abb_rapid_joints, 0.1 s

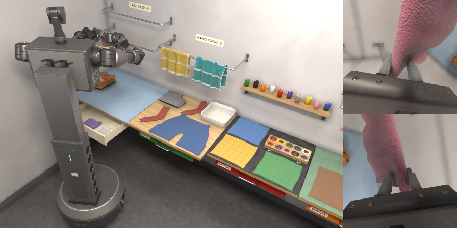R joints 66 20 -56 88 -40 -73 20, 762 -142 1226, 88 -8 -46, 43 -25 87, 36. L joints 60 -4 -25 53 -15 -44 -68, 861 30 1224, 85 -30 -43, -38 22 -90, 36. Torso joints 918. Base. Camera -1396 -762 2112, 80 6 -60, 9 -100 3
T_ROB_R: MoveAbsJ [65.6,19.8,-56.2,87.7,-40.2,-72.6,20.0], vmax, fine, tool0;
T_ROB_R: g_MoveTo 35.8;
T_ROB_L: MoveAbsJ [60.5,-4.2,-24.7,52.8,-14.9,-43.9,-67.7], vmax, fine, tool0;
T_ROB_L: g_MoveTo 36.2;
Set_torso [918.2];
Set_base [0.0,0.0,0.0];

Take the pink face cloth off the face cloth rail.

T_ROB_R: MoveAbsJ [65.6,19.8,-56.3,87.7,-40.2,-72.6,20.0], vmax, fine, tool0;
T_ROB_L: MoveAbsJ [60.5,-4.2,-24.7,52.7,-14.9,-43.8,-67.7], vmax, fine, tool0;
T_ROB_L: g_MoveTo 36.0;
